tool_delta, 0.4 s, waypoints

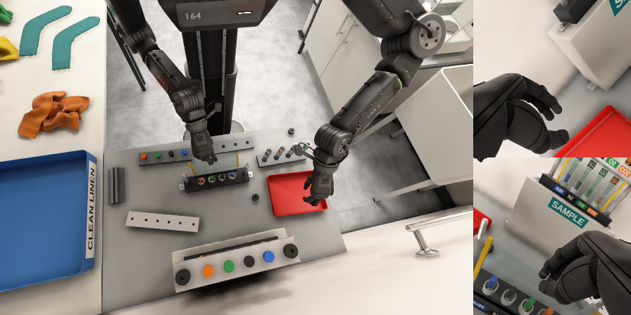R -28 663 254, 24 96 -17, 18 -21 -96, 0, tips 13 32 104, 20 45 105, 6 45 105, -8 35 47, -18 35 43. L 268 636 137, 0 100 0, -3 0 100, 20, tips 13 -23 104, 20 -56 106, 6 -56 105, -8 -34 55, -18 -33 50. Base. Camera 829, 7 93 36, 100 -8 0

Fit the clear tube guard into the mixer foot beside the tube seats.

R497497514500500500500t502510496i498496499m499496498r500500500l500500500 L500500500500500500501t500500500i500500500m500500500r500500500l500500499 B500500500
